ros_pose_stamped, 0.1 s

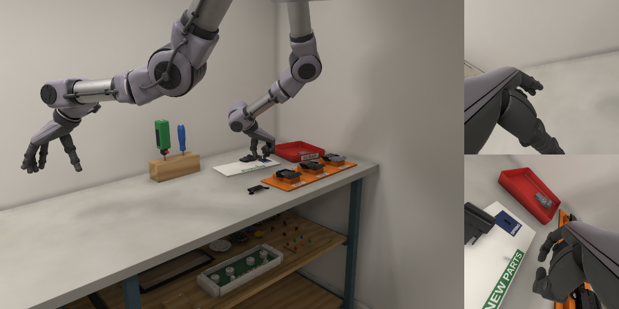R 137 -557 850, -4 8 -100, -78 -63 -2, 1, tips 15 35 109, 22 59 110, 5 44 74, -11 40 66, -27 38 59. L 623 5 996, 0 0 -100, -100 0 0, 96, tips 15 12 123, 26 -105 124, 5 -106 125, -16 -106 122, -40 -102 103. Base. Camera -12 842 1298, 18 -94 -29, -98 -18 -3
right_pose: {position: {x: 0.1371, y: -0.5573, z: 0.8500}, orientation: {x: -0.901, y: 0.432, z: 0.035, w: 0.027}}
right_gripper: {position: 0.0014}
right_thumb: {thumb_x: 0.0155, thumb_y: 0.0347, thumb_z: 0.1086}
right_index: {index_x: 0.0219, index_y: 0.0585, index_z: 0.1100}
right_middle: {middle_x: 0.0050, middle_y: 0.0437, middle_z: 0.0738}
right_ring: {ring_x: -0.0113, ring_y: 0.0404, ring_z: 0.0659}
right_little: {little_x: -0.0271, little_y: 0.0378, little_z: 0.0592}
left_pose: {position: {x: 0.6229, y: 0.0050, z: 0.9960}, orientation: {x: -0.707, y: 0.707, z: -0.001, w: 0.001}}
left_gripper: {position: 0.0960}
left_thumb: {thumb_x: 0.0150, thumb_y: 0.0120, thumb_z: 0.1231}
left_index: {index_x: 0.0259, index_y: -0.1054, index_z: 0.1244}
left_middle: {middle_x: 0.0050, middle_y: -0.1062, middle_z: 0.1253}
left_ring: {ring_x: -0.0161, ring_y: -0.1063, ring_z: 0.1217}
left_little: {little_x: -0.0397, little_y: -0.1020, little_z: 0.1032}
base: {forward: 0.0000, left: 0.0000, turn_left: 0.000}

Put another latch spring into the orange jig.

right_pose: {position: {x: 0.1556, y: -0.5835, z: 0.8350}, orientation: {x: -0.900, y: 0.432, z: 0.049, w: 0.013}}
right_gripper: {position: 0.0016}
right_thumb: {thumb_x: 0.0155, thumb_y: 0.0344, thumb_z: 0.1088}
right_index: {index_x: 0.0220, index_y: 0.0584, index_z: 0.1101}
right_middle: {middle_x: 0.0050, middle_y: 0.0437, middle_z: 0.0739}
right_ring: {ring_x: -0.0114, ring_y: 0.0406, ring_z: 0.0658}
right_little: {little_x: -0.0274, little_y: 0.0377, little_z: 0.0588}
left_pose: {position: {x: 0.6229, y: 0.0052, z: 0.9958}, orientation: {x: -0.707, y: 0.707, z: 0.000, w: 0.000}}
base: {forward: -0.0002, left: 0.0000, turn_left: 0.000}
